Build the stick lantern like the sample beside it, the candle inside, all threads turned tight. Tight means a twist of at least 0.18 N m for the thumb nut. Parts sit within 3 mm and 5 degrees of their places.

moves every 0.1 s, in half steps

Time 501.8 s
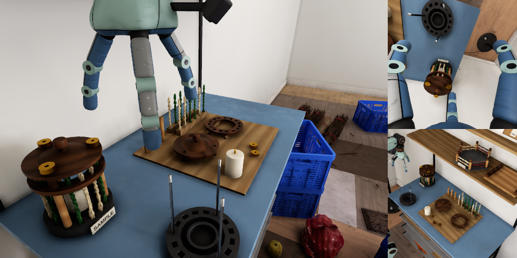C528 R485527319499600501431500428142t500418647i571541647m429541647e563477282

hold
Rt500498499i502501499m498501499
Rt500490495i509505495m491505495
Rt500481488i517510489m483510489
Rt500477483i521512484m479512484
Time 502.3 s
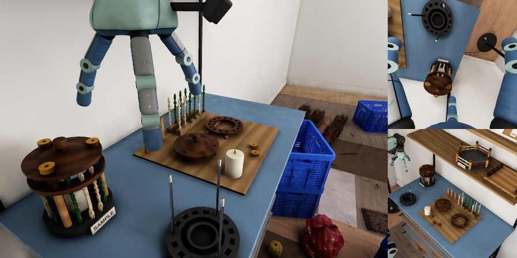C528 R485527319499600501431500428142t500404638i583548640m417548640e563477282

Rt500483486i517510486m483510486
hold
hold
hold
R502500498t500501501i499499501m501499501
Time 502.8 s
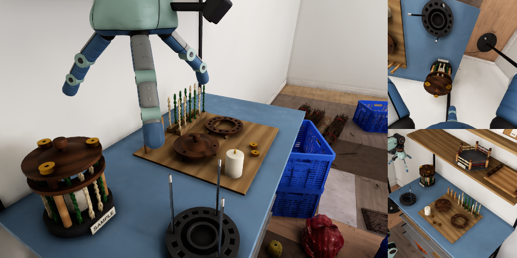C528 R485527319499600501431500428142t500391627i596555629m404555629e563477282

R512506488t500512510i488493509m512493509
R525512475500498500500
R541516461t500508506i491495506m509495506
R552520448500498498500t500505502i499500500m501500500
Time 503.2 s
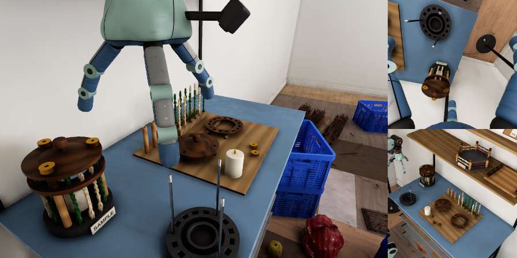C528 R490530314499600501431500427142t500402637i585549637m415549637e570475279

R556524444500496498500t500502501i498499501m502499501
R552524448
R541518461498498500500
R527510473
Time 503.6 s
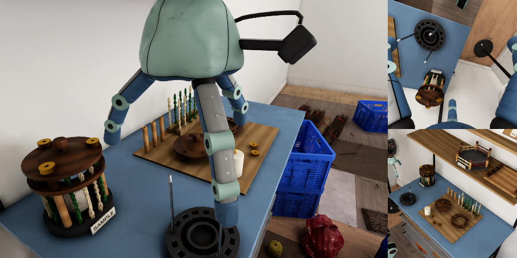C528 R501534303500600501433500426142t500404637i583548637m417548637e583472274

R514506486
hold
hold
hold
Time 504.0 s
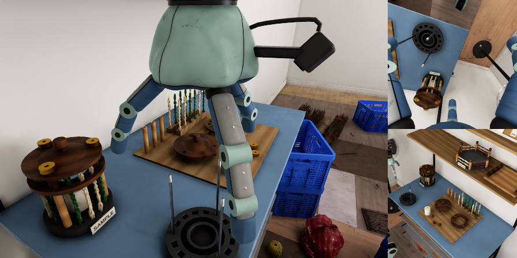C528 R503535301500600500433500426142t500404637i583548638m417548638e585472274

R500498500
R500492500e498494500
R500484500e498486500
R500486500e498484500
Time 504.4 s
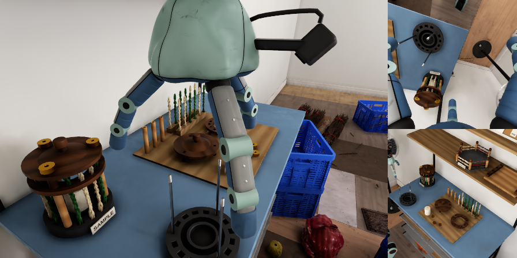C528 R503533301500600500433500426142t500404637i583548638m417548638e585471274

hold
hold
hold
hold
hold
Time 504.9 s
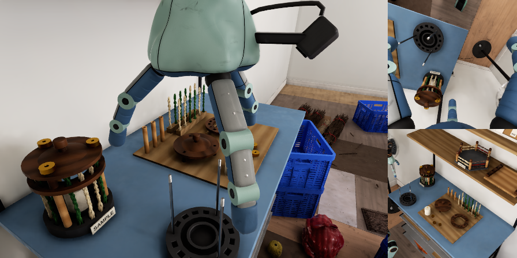C528 R503533301500600500433500426142t500404637i583548638m417548638e585469274

B502497501
B504493503
R500500504 B506489505
B509485507
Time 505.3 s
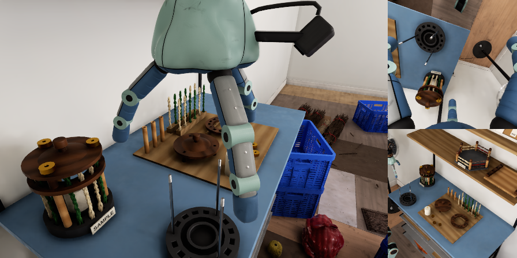C528 R503533304500600500434500425142t500404637i583548638m417548638e586469277

B511482509
B513478511
B515475513
B517472514
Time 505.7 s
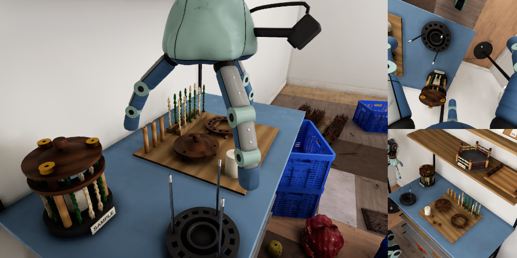C528 R505533313500600500436500423142t500404637i583548638m417548638e588470287

B518470514
B519468516
B521466517
B522464518
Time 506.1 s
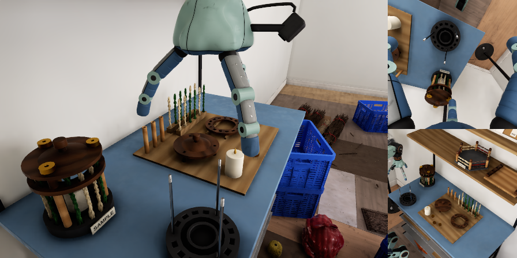C528 R506533325500600500440500420142t500404637i583548638m417548638e591470304

B522463518
B522463518
B523463518
B523463518
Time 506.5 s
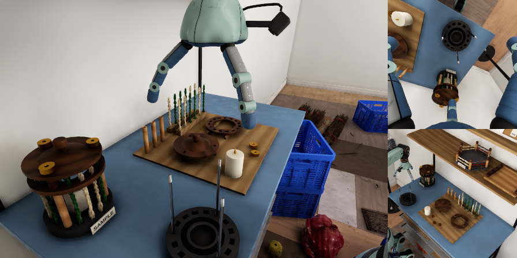C528 R507533340500600500445500417142t500404637i583548638m417548638e593470323

B522463518
B521465517
B520467517
B519469516
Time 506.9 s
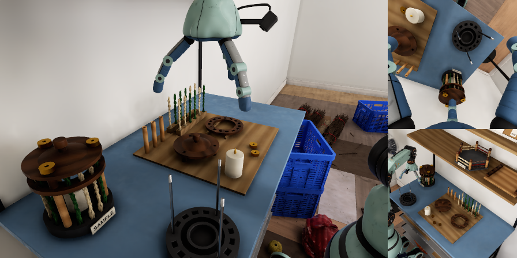C528 R508533353500600500449500414142t500404637i583548638m417548638e594470341

B518471514
B516474512
B513477511
B511481510
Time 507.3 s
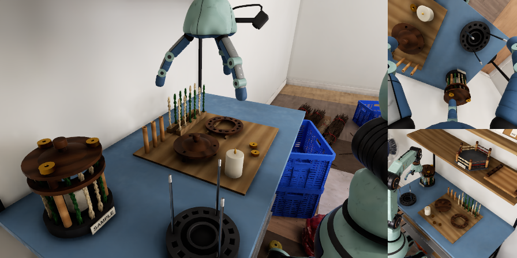C528 R507533363500600500453500412142t500404637i583548638m417548638e594470355

B509484508
B507488506
B505492504
B503496502
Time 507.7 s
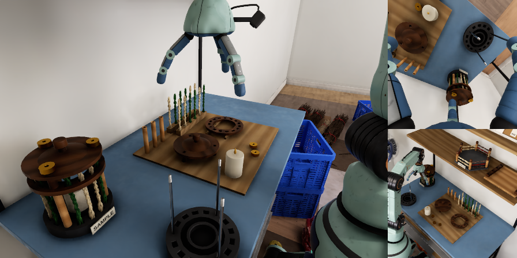C528 R507533367500600500454500411142t500404637i583548638m417548638e594469361

hold
hold
R500502498
R500510488500496500500
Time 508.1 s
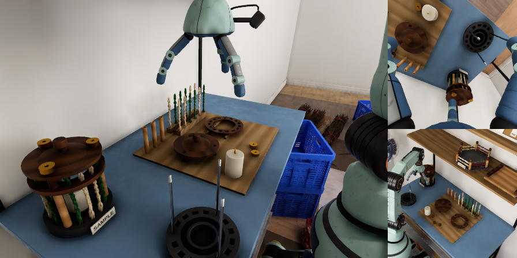C528 R507533367500600500454500411142t500404637i583548638m417548638e593470362

R499522474500490500500
R499534454500482500500
R498544442500478500500
R498552434500476500500
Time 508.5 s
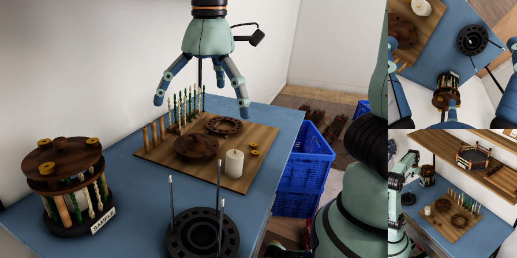C528 R506541356500600501467501405142t500404637i583548638m417548638e593470363

R500556430500474500500
R500556428498474500500
R498556428498474500500
R498552436498476500500
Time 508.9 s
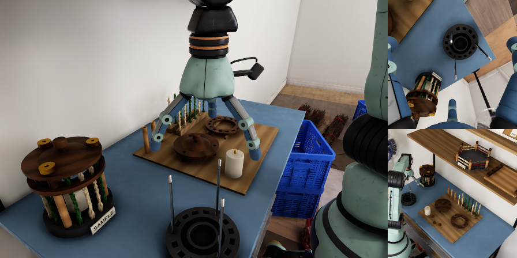C528 R506554340500600501487501401142t500404637i583548638m417548638e588470363

R498544446498480500500
R499532462498486500500
R499524476500492500500
R500512490500496500500
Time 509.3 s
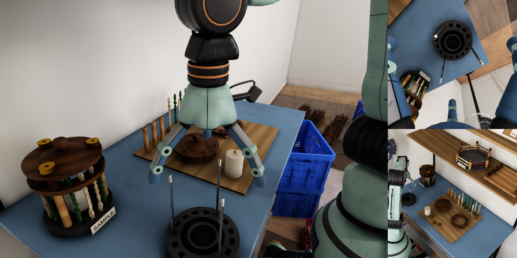C528 R505561333500600501496501400142t500404637i583548638m417548638e583471362

hold
hold
hold
R498516498
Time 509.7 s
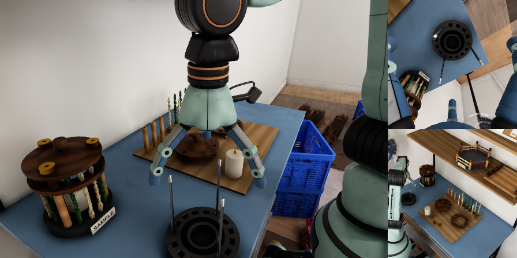C528 R505561333500600501496501400142t500404637i583548638m417548638e582471361

R496536496
R494554496
R496564498
R500578500
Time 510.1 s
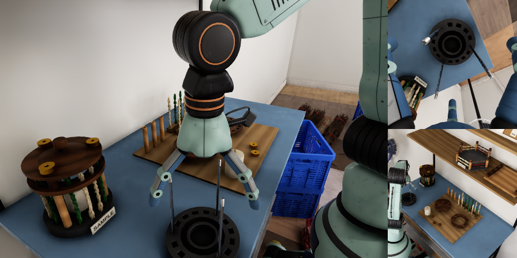C528 R505574332500600501496501400142t500404637i583548638m417548638e577472360

R500586500
R500590500
R500592500
R500586500
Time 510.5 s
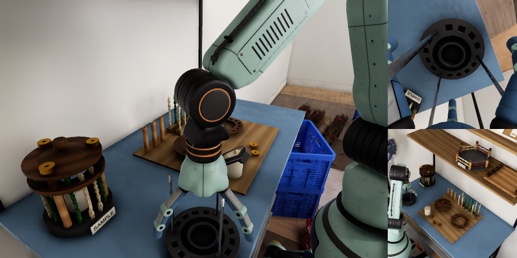C528 R505594332501600501496501400142t500404637i583548638m417548638e567475357

R502578500
R502564500
R500546500
R500532502
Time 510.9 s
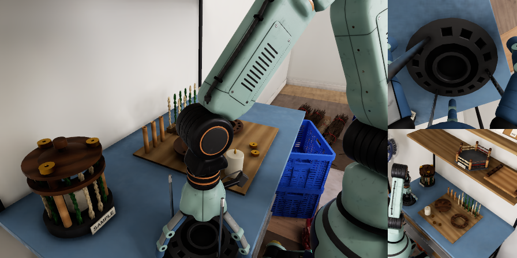C528 R505606332501600500496500400142t500404637i583548638m417548638e558479354

R500526502
R500516500
hold
hold
Rt500505504i496497504m504497504
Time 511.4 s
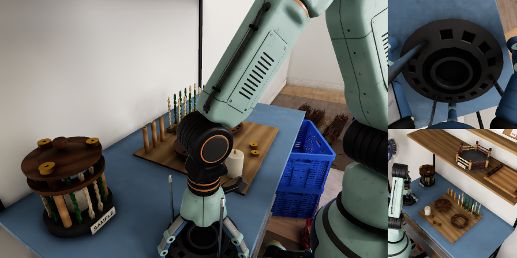C528 R505609332500600500497500400142t500404637i583548638m417548638e556480354

Rt500511507i490494507m510494507
Rt500511507i490494507m510494507
Rt500510506i490495506m510495506
Rt500502500i494497502m507496503
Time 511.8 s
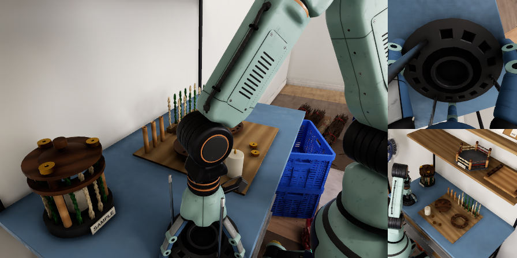C528 R505609332500600500496500400142t500413644i575543644m424544643e556480354

Rt500512503i480489506m522487507
Rt500524505i466480507m536479508
Rt500525506i466481507m536479508
Rt500523506i468482507m533481508
Rt500520505i471484506m530482507
Rt500517505i475486506m526484507
Rt500514504i480489506m522486507
Rt500508503i488493505m514491506
R500500502t500503501i496498502m506495503
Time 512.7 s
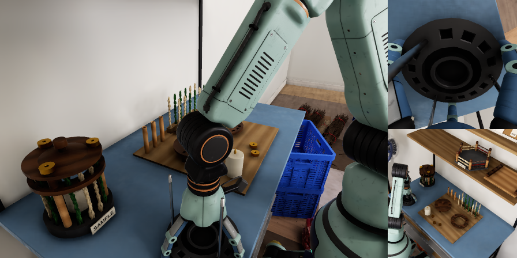C528 R505609332500600500497500400142t500415643i572541644m426542644e556480354

R500498510t500501501i499500501m503497502
R501498522500498500500t500502501i497498501
R499496536500490500500t500506503i489492505m512490506
R497498548500482500500t500514504i475484508m526484509
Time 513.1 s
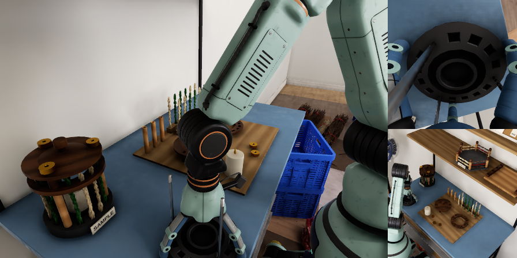C528 R504609335500600500500500400142t500417645i578547641m422546641e557480355

R498500558500478500500t500521505i463476510m538477510
R498500568500476500500t500517504
R498500574498474500500t500510502i461473512
R496502574498474500500t500505501m540477511
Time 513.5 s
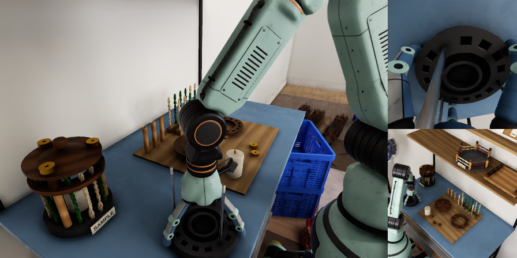C528 R504608346501600501517501401142t500435650i579548640m420546640e558479358

R496502570498474500500i460475511
R496502568498474500500t500505500i460475511m540476511
R496502566498476500500
R496502558498480502500
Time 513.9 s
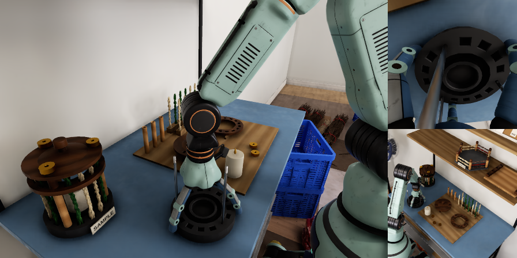C528 R504608357501600501533501406142t500435649i578548640m419546640e558479362

R495502540498486502500
R497502524
hold
hold
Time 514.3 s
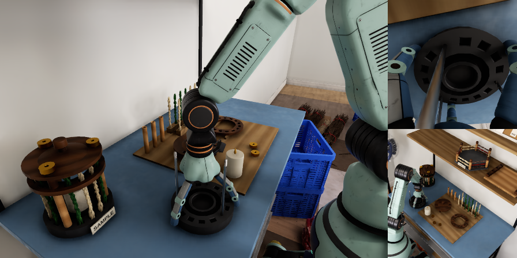C528 R503608361501600501538501407142t500434649i577548641m418544640e558479363

R504504496498512502500t500505501i472481510m531484511
R509504480498524502500t500502501i491495505m510495506
R509506476498518502500t500502501i501504499m497502499
R509506478t500503502i502509497m495504496
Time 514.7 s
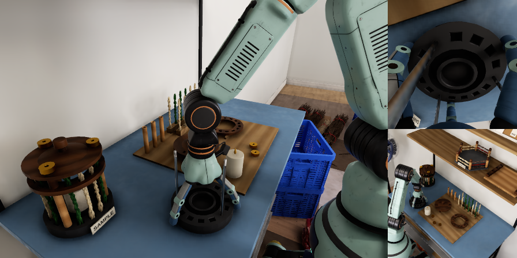C528 R504609359500600500528500404142t500424647i579542641m420542642e559479362

R508504484t500504502i504506495m493505494
R506500490t500491495i506506494m495505495
R504484494t500489493i502502498m500503499
R502464496t500487492i498499502m504500503
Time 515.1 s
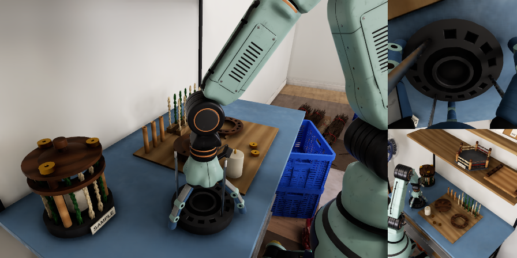C528 R505608356500600500527500404142t500413643i584549636m415548636e560478362

R500446498t500492496i496497504m505499504
R500436500t500498500i497498503
R500424500
R500412500t500502501
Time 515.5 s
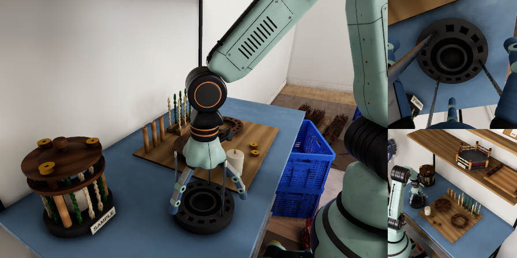C528 R505593356500600500527500404142t500406639i580547640m419547640e571474362

R500404500
R500402500
R500406500
R500416500t500504503i495497503m506496504
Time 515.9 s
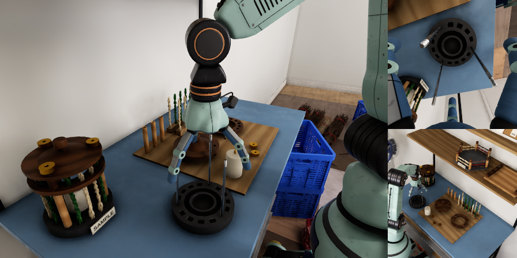C528 R505572356499600500527500404142t500407640i580547640m419547640e583471362

R504438504t500510507i490494507m512493507
R510460508t500510506i491494506
R524490515t500510504i491494504m510494503
R539516525t500508501i491494501m511494501
